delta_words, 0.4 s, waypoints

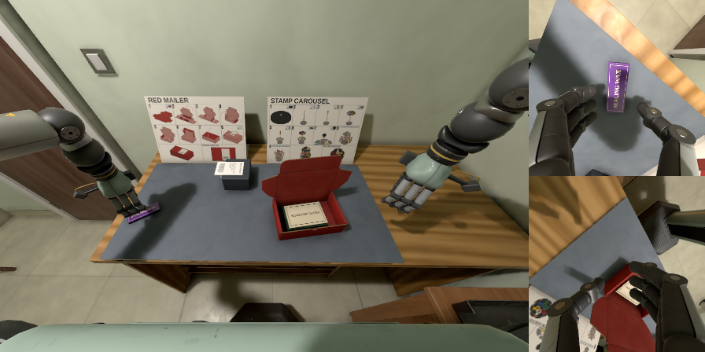R 367 406 286, -14 99 -3, -53 -10 -85, 35, tips 0 -27 145, 23 26 147, 0 26 147, -23 26 147. L -457 525 346, 0 100 0, -54 0 84, 58, tips 0 39 145, 23 -37 146, 0 -37 147, -23 -36 147. Base. Head 0 48. Camera 611, 0 74 67, 100 0 0

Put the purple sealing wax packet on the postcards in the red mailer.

R right 0 tipaway 0 open 1t500499500i500500500m500500500r500500499 L right 1 down 62 near 2t500500500i500500500m500500500r500500500 B500500500
